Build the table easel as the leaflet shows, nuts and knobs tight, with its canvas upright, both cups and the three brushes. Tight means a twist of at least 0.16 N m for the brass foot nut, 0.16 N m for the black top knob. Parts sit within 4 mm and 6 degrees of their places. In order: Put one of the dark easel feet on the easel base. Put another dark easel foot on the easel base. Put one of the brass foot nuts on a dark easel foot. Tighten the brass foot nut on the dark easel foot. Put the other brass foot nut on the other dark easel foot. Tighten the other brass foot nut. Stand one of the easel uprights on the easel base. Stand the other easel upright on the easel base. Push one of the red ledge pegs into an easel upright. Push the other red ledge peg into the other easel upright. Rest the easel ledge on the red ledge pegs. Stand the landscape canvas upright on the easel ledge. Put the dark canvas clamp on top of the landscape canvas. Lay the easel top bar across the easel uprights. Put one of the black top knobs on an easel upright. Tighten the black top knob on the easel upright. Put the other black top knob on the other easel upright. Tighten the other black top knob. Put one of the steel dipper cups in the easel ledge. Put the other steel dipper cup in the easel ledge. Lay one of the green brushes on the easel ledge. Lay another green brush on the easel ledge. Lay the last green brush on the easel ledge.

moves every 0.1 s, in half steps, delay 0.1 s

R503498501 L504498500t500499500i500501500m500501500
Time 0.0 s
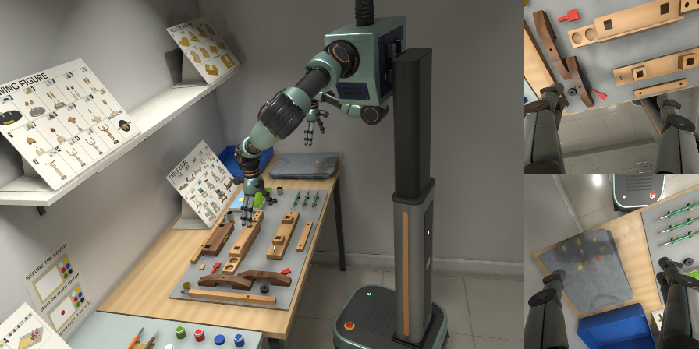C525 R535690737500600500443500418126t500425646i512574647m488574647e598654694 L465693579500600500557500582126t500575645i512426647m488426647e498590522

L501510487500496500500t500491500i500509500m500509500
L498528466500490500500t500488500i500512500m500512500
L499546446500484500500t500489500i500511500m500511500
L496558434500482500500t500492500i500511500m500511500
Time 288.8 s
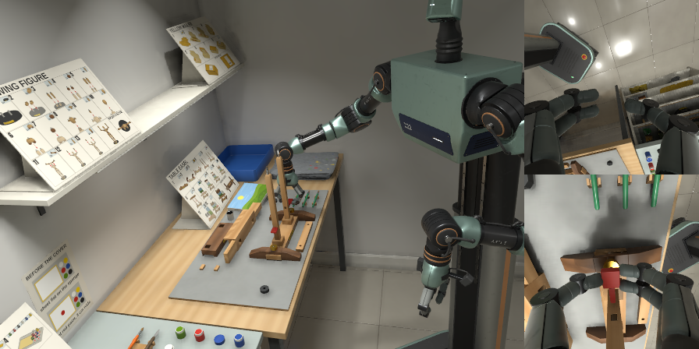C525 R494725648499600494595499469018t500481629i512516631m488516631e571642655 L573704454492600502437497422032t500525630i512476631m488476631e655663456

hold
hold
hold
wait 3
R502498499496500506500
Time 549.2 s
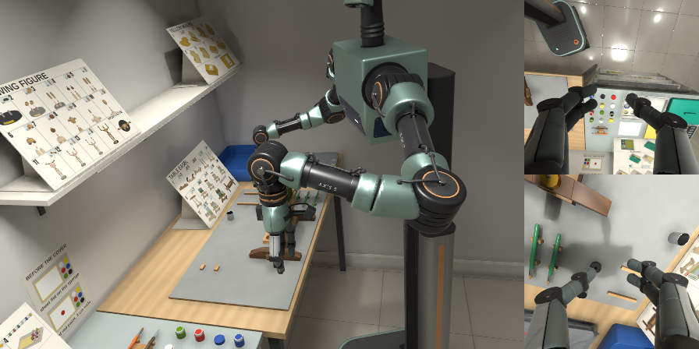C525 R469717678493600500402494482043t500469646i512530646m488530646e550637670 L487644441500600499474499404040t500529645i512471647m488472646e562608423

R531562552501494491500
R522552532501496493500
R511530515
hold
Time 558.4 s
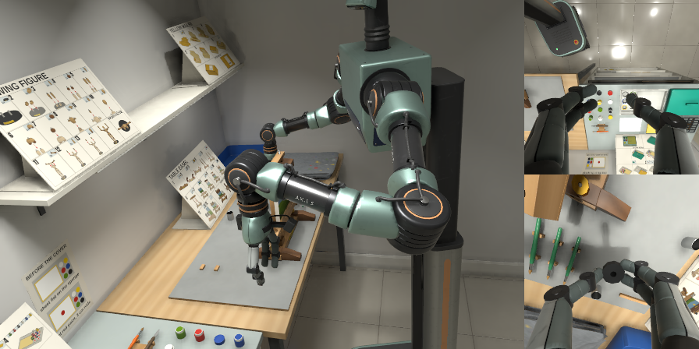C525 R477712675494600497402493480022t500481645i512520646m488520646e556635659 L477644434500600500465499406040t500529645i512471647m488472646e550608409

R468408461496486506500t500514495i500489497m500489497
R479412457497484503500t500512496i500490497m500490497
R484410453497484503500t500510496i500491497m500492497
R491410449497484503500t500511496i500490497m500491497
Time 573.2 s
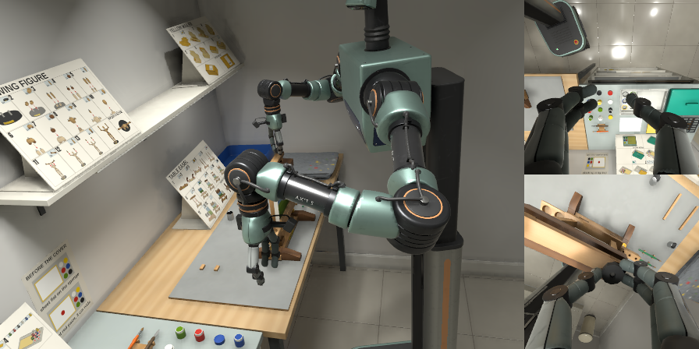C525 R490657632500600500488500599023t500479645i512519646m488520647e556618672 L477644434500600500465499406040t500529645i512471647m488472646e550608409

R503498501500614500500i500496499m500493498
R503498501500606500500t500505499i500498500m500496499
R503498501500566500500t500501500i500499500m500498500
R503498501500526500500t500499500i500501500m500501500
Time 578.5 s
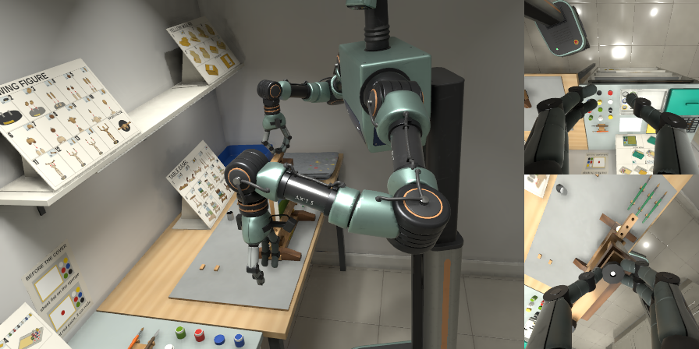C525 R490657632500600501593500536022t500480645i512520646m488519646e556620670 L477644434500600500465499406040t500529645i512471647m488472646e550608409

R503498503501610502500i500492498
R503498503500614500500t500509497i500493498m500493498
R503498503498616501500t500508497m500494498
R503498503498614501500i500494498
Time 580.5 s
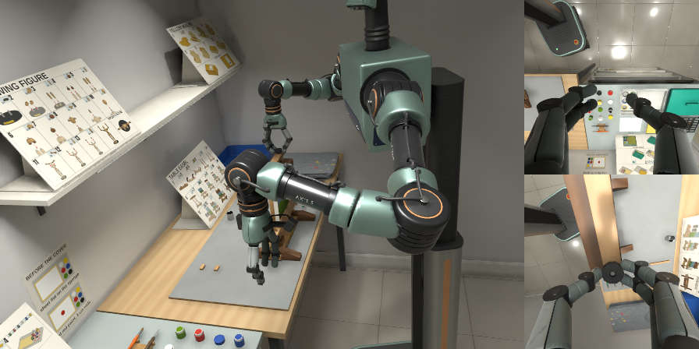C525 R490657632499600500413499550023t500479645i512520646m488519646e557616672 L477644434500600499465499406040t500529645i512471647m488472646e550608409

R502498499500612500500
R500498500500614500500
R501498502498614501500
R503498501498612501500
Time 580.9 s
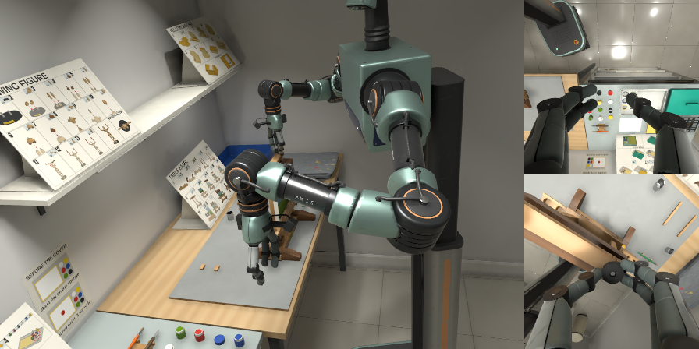C525 R490657632500600500479500598023t500480645i512520646m488519646e556618671 L477644434500600499465499406040t500529645i512471647m488472646e550608409

R503498501500614500500
R503498501500606500500t500507498i500495499m500495499
R501498502500566500500t500502500i500498500m500498500
R503498501500528500500t500499500i500501500m500501500
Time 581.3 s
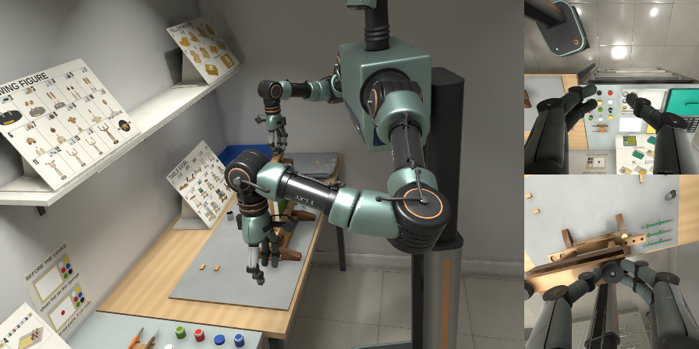C525 R490657632500600500561500579023t500479645i512520646m488519646e556618671 L477644434500600500465499406040t500529645i512471647m488472646e550608409

Rt500498500i500502500m500502500
Rt500498500i500503500m500503500
hold
Ri500501500
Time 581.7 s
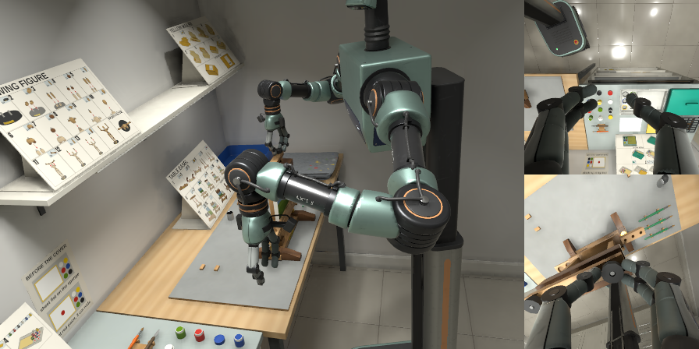C525 R490657632500600500565500576028t500477645i512523647m488522646e556619671 L477644434500600499465499406040t500529645i512471647m488472646e550608409

hold
Rt500499500m500501500
Ri500501500
Rt500499500m500501500
Rt500499500m500501500
hold
R503498501500492500500
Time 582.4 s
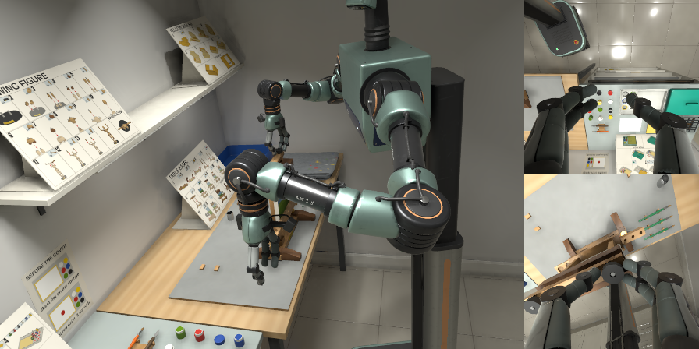C525 R490657632500600500565500576031t500475646i512524647m488523647e556619671 L477644434500600500465499406040t500529645i512471647m488472646e550608409

R503498501500454500500
R503498501500412500500
R504498500500390500500
R504498500500388500500
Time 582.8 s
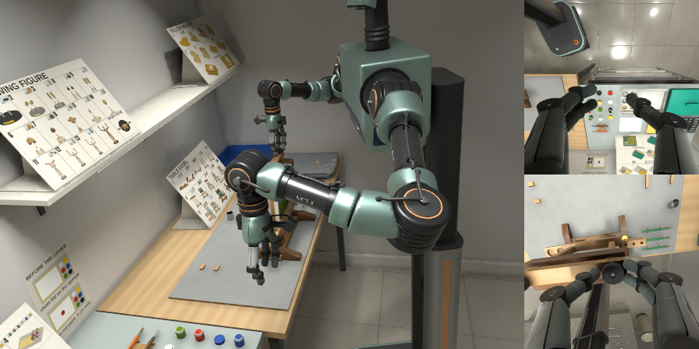C525 R490657632500600500518500598032t500475646i512524647m488524647e556618671 L477644434500600500465499406040t500529645i512471647m488472646e550608409

R504498500500386500500
R503498501500386500500
R503500501500386500500
R503500503500386500500
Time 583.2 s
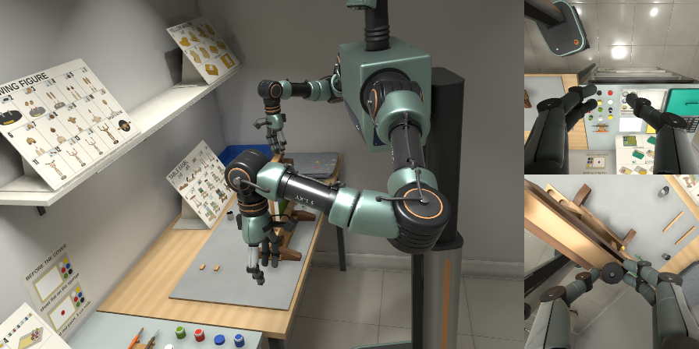C525 R490657632500600500449500586032t500475646i512524647m488524647e556618671 L477644434500600499465499406040t500529645i512471647m488472646e550608409

R505498502500384500500
R505498502500386500500
R503498501500386500500
R503498503500388500500
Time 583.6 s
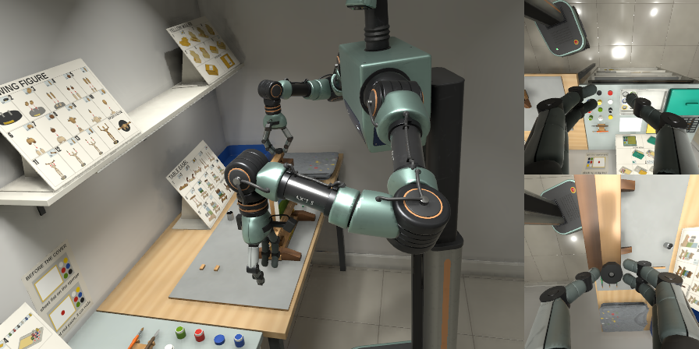C525 R490657632500600500402500519032t500475646i512524647m488524647e557617672 L477644434500600500465499406040t500529645i512471647m488472646e550608409

R502498504500388500500
R503498503500386500500
R503498501500384500500
R503498501500386500500
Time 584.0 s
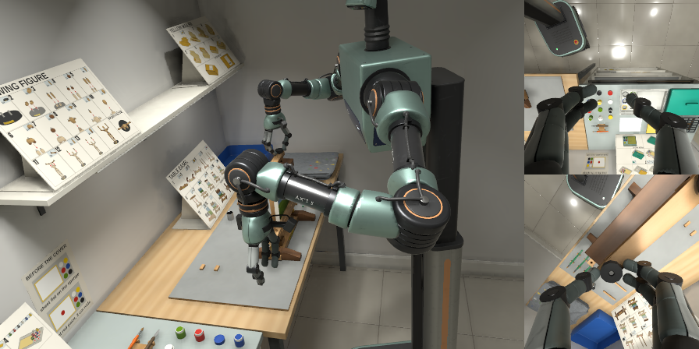C525 R490657632500600500426500433032t500475646i512524647m488524647e557616672 L477644434500600499465499406040t500529645i512471647m488472646e550608409

R501498502500386500500
R501498502500384500500
R503500501500388500500
R503500501500386500500
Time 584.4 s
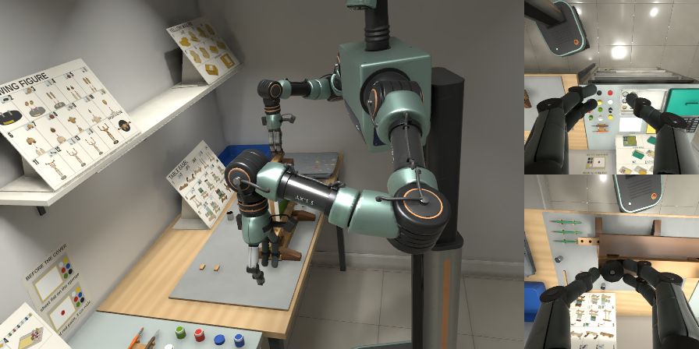C525 R490657632500600500489500401032t500475646i512524647m488524647e557617672 L477644434500600499465499406040t500529645i512471647m488472646e550608409

R503498501501384502500
R500498500501384502500
R502498499500388500500
R502498499500386500500
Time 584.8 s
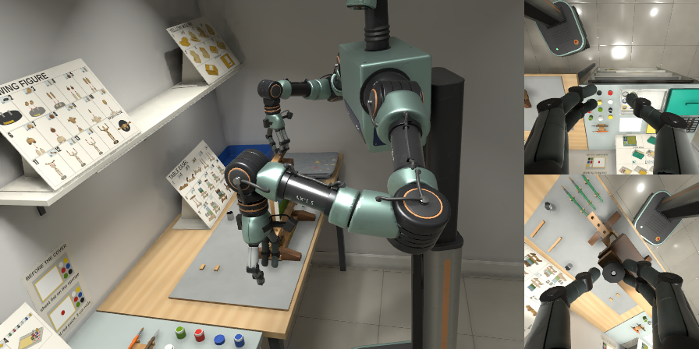C525 R490657632500600500566500425032t500475646i512524647m488524647e557617672 L477644434500600500465499406040t500529645i512471647m488472646e550608409

R502498499500386500500
R502498499500388500500
R502498499500386500500
R503500501501392502500t500504500i500496500m500496500
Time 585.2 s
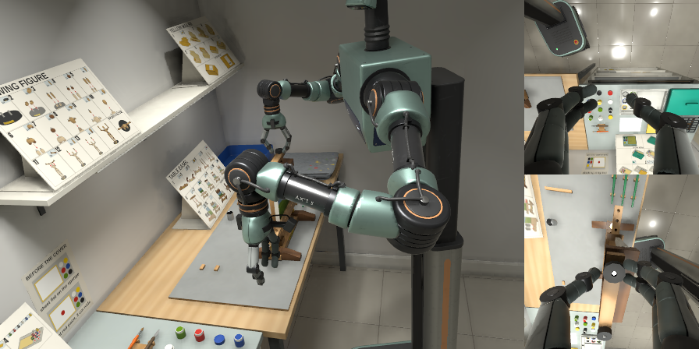C525 R489657632500600500600500498032t500475646i512524647m488524647e556618671 L477644434500600499465499406040t500529645i512471647m488472646e550608409

R504500500500430500500t500505500i500495500m500495500
R504498500i500495500
Rt500505499i500497499m500497499
Rt500508497i500494498m500494498
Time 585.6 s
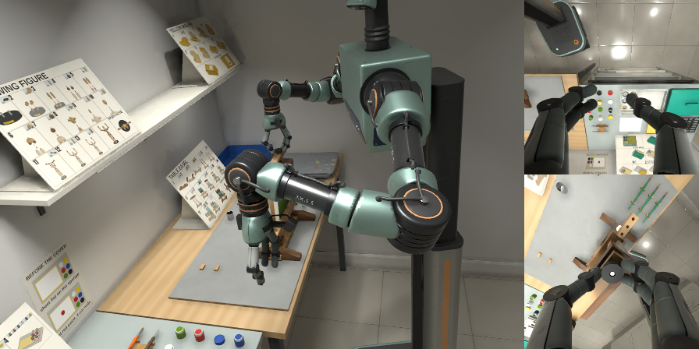C525 R490657632500600500593500538025t500478646i512521647m488520647e556619671 L477644434500600500465499406040t500529645i512471647m488472646e550608409

Rt500509497
Ri500494498m500493498
hold
Rt500507498
Rm500494499
Rt500506498i500495499
R503498501501506502500m500495499
R503498501501546502500
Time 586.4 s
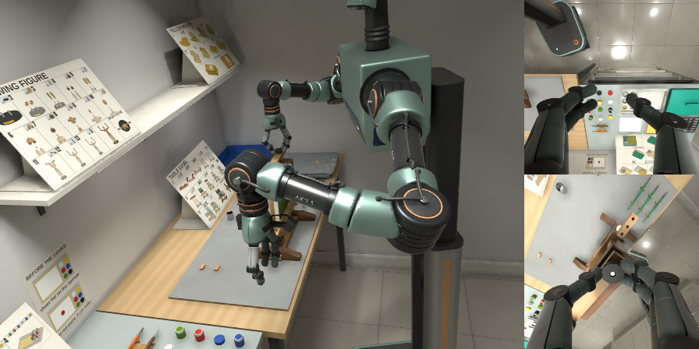C525 R490657632500600500593500537023t500480645i512520646m488520647e556619671 L477644434500600499465499406040t500529645i512471647m488472646e550608409

R503498501500588500500i500496499
R503498503498608501500t500505498
R503498503498612501500m500496499
R503498503500616500500i500497499
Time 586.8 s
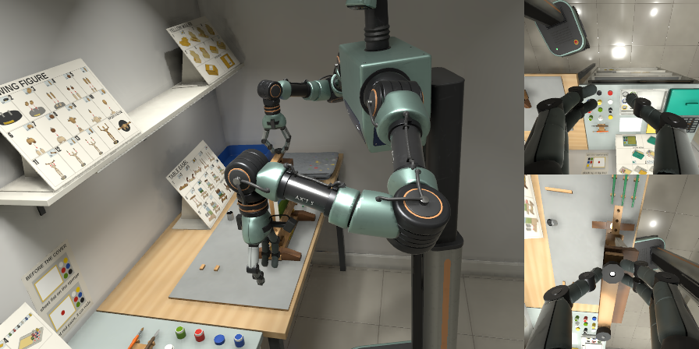C525 R490657632500600500594500466023t500480645i512520646m488520647e557616672 L477644434500600499465499406040t500529645i512471647m488472646e550608409

R503498501500614500500t500505499
R503498501500612500500i500496499
R503498503500614500500
R505498502500616500500
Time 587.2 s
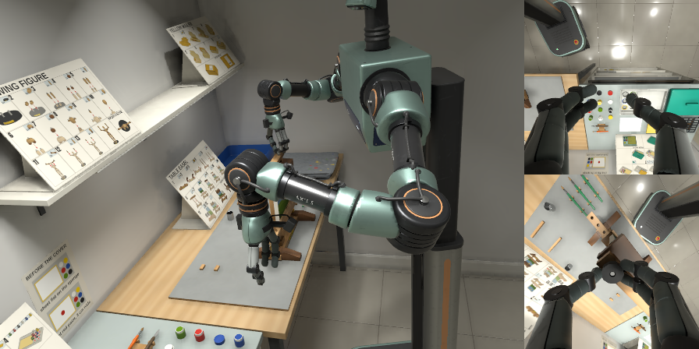C525 R490657632500600500538500407023t500479646i512520646m488520647e557617672 L477644434500600499465499406040t500529645i512471647m488472646e550608409

R504498500498612501500
R504498500498612501500t500504498i500497499
R504498500500616500500t500503499i500498500m500497499
R504498500500616500500
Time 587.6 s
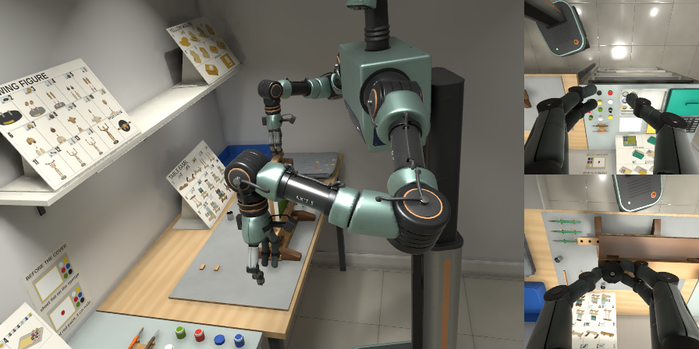C525 R490657632499600500468500405023t500479645i512520647m488520647e557615673 L477644434500600500465499406040t500529645i512471647m488472646e550608409

R504498500498614501500
R504498500498614501500t500504499i500497499
R504498500500614500500
R502498499500614500500
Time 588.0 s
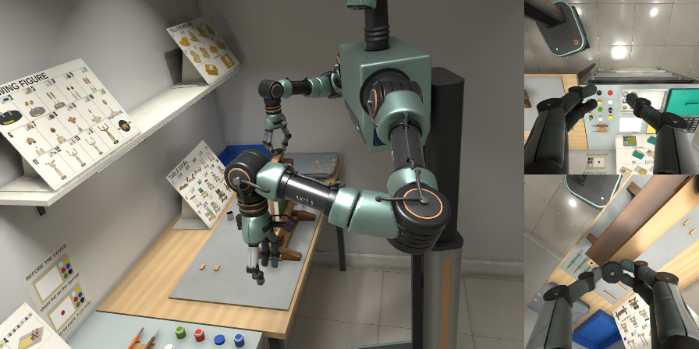C525 R490657632499600500408499460024t500479646i512520647m488520647e557614673 L477644434500600499465499406040t500529645i512471647m488472646e550608409

R502498499500616500500i500498499
R502498499498614501500
R502498499498614501500
R504498500500612500500
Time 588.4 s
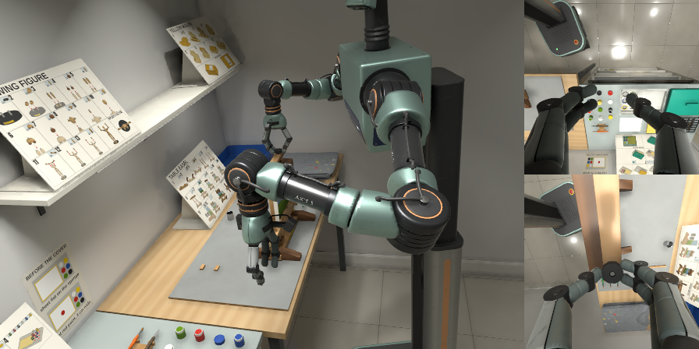C525 R490657632499600500409499541024t500479646i512520647m488520647e557616672 L477644434500600499465499406040t500529645i512471647m488472646e550608409

R502496499500612500500
R502496499500614500500
R502498499498614501500
R502498499498614501500
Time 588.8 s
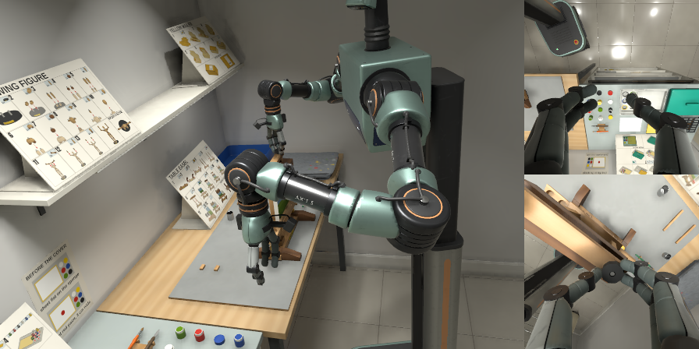C525 R490657632500600500479500598024t500479646i512520647m488520647e557618671 L477644434500600499465499406040t500529645i512471647m488472646e550608409

R503496501500614500500
R501496502500614500500
R501498502500608500500t500503499i500498500m500498499
R503498501500568500500t500501500i500499500m500499500
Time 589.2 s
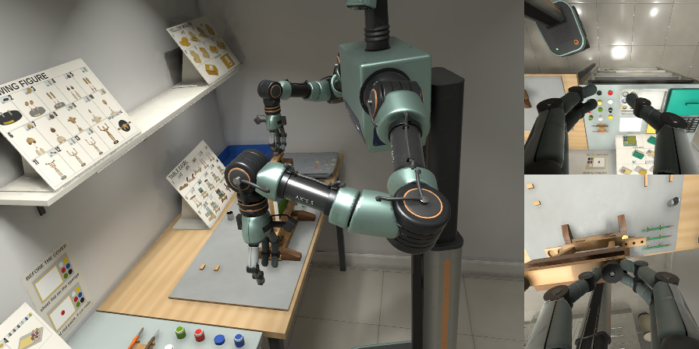C525 R490657632500600500549500587024t500479646i512520647m488520647e556618671 L477644434500600499465499406040t500529645i512471647m488472646e550608409

Rt500499500i500501500m500501500
R503496501501504502500t500498500i500502500m500502500
Rt500496500i500504500m500504500
hold
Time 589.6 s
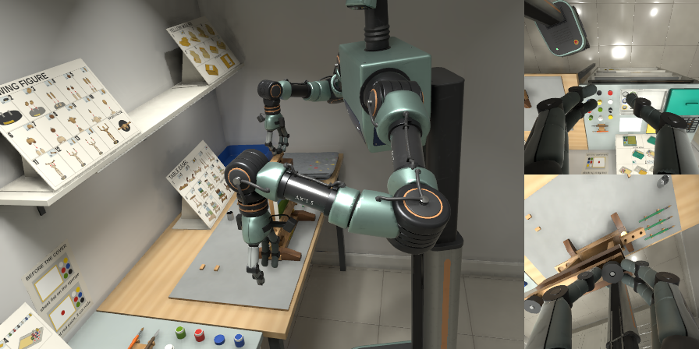C525 R490657632499600500565500576027t500477646i512522647m488521647e556618671 L477644434500600499465499406040t500529645i512471647m488472646e550608409

Ri500502500
hold
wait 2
R504500500499454498500
R506500499499408498500
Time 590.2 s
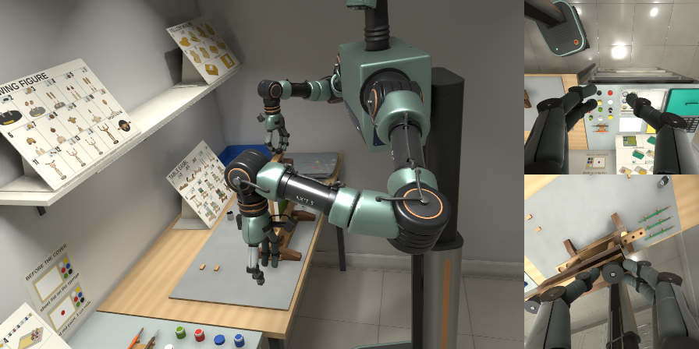C525 R489657632499600500565500576032t500475646i512524647m488524647e556618671 L477644434500600499465499406040t500529645i512471647m488472646e550608409

R506498499499388498500
R504498500500386500500
R504498500500386500500
R505498502500388500500
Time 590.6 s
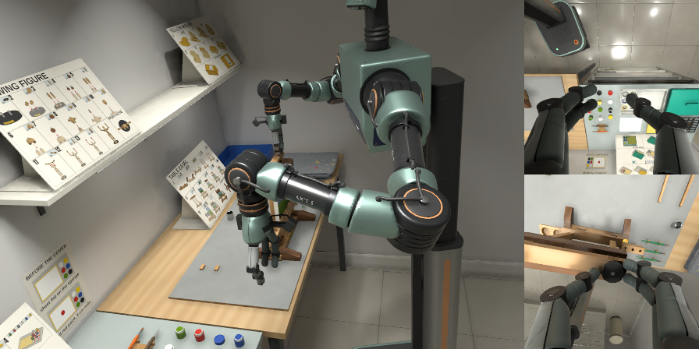C525 R490657632500600500497500600032t500474646i512524647m488524647e556619671 L477644434500600500465499406040t500529645i512471647m488472646e550608409

R505498502500384500500
R503500503498386501500
R503500501498388501500
R503498501500388500500
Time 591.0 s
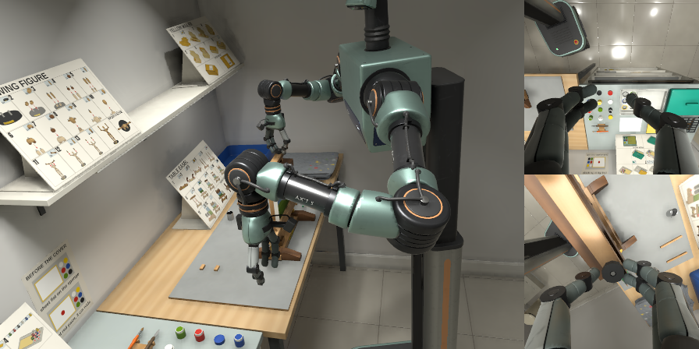C525 R490657632500600500424500565032t500474646i512524647m488524647e557617672 L477644434500600500465499406040t500529645i512471647m488472646e550608409

R503498501501386502500
R503498503501386502500
R503498503500386500500
R503498503500386500500
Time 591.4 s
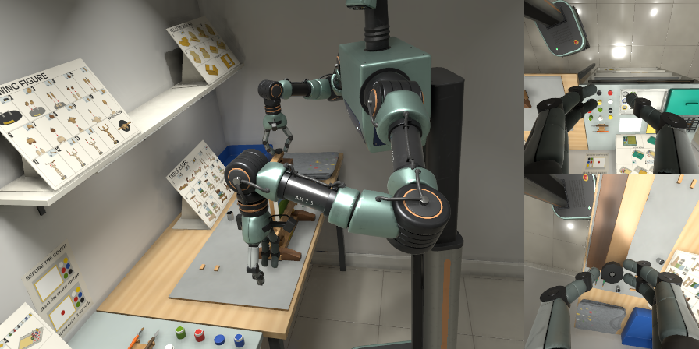C525 R490657632500600500402500479032t500474646i512524647m488524647e557616672 L477644434500600499465499406040t500529645i512471647m488472646e550608409

R501500502500386500500
R501500502500386500500
R503498501500384500500
R503498501500386500500
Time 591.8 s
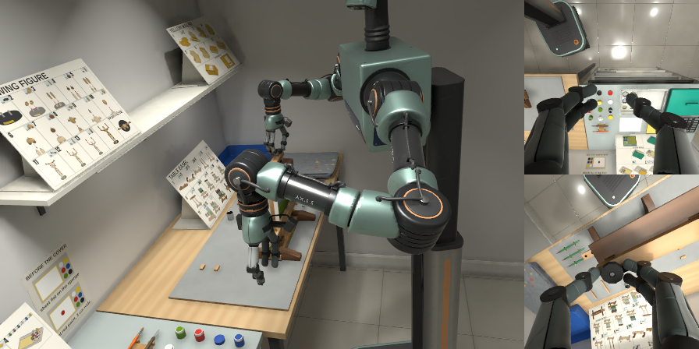C525 R490657632500600500451500413032t500474646i512524647m488524647e557616672 L477644434500600499465499406040t500529645i512471647m488472646e550608409

R503498501500388500500
R501498502500386500500
R501498502500384500500
R502498499500386500500
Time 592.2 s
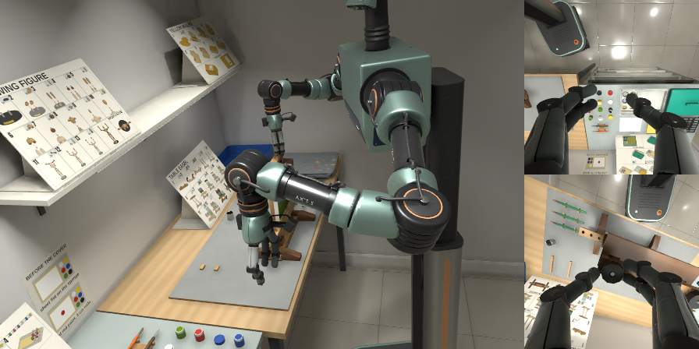C525 R490657632500600500520500402032t500474646i512524647m488524647e557617672 L477644434500600500465499406040t500529645i512471647m488472646e550608409

R502498499500388500500
R502498499500386500500
R502500499498388501500
R503498501498388501500
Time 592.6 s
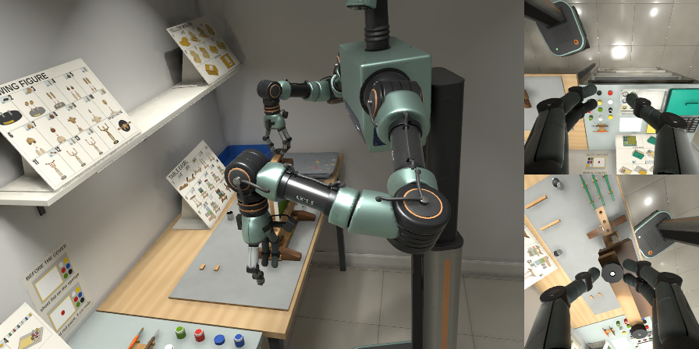C525 R490657632501600500586500449032t500474646i512524647m488524647e556619671 L477644434500600499465499406040t500529645i512471647m488472646e550608409

R504498500501386502500
R504498498501394502500t500506500i500495500m500495500
R504500498500432500500i500494500m500494500
R503498501500474500500t500506500m500494500
